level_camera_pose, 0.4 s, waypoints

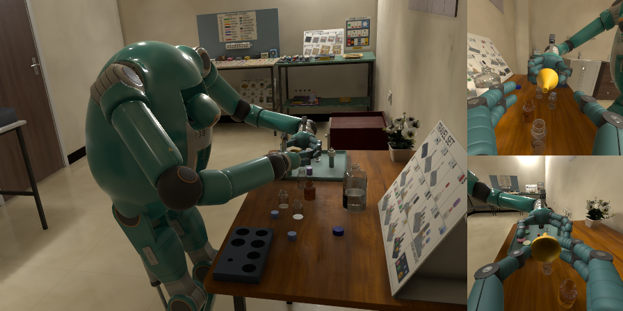R 152 449 1194, 36 23 90, 93 -6 -36, 41, tips 0 -29 145, 12 28 147, -12 30 147. L 178 457 1261, -28 2 -96, -96 -1 28, 89, tips 0 54 145, 12 -53 146, -12 -53 147. Base. Camera 587, -3 34 94, 100 8 0
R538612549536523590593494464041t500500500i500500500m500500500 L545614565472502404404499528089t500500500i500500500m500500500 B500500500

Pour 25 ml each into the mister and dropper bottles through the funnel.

R538609547535543583591465480026t500509498i500493499m500493499 L554617560483510402402498517090m500499499
